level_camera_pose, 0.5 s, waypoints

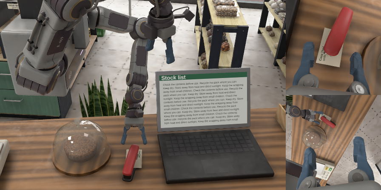R 48 411 831, 1 99 11, 64 7 -76, 72. L -33 853 957, 0 69 -72, -100 1 1, 69. Base. Camera 922, 0 55 83, 100 0 0
R512603458501599511564507424072 L492713489500569428400501501069 B500500500

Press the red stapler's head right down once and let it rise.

L492710489500568427400501500069
